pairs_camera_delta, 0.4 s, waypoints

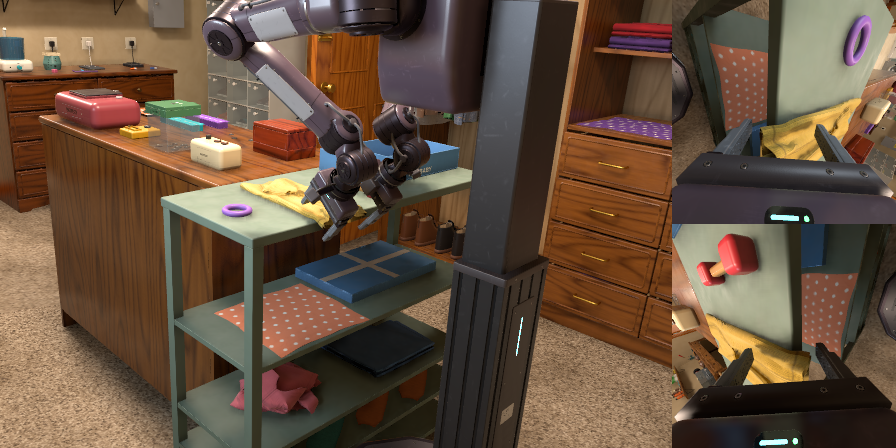R 42 -39 1513, -60 55 58, 49 83 -27, 89. L -42 -14 1432, -41 49 77, -49 -83 27, 90. Base. Camera 1362, 5 -94 -33

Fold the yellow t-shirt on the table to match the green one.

R: position x=-5 y=-13 z=+2 rotation rx=+0.0 ry=+0.0 rz=-0.1 grip=-15 | L: position x=-5 y=-12 z=+1 rotation rx=+0.0 ry=+0.0 rz=-0.1 grip=-16
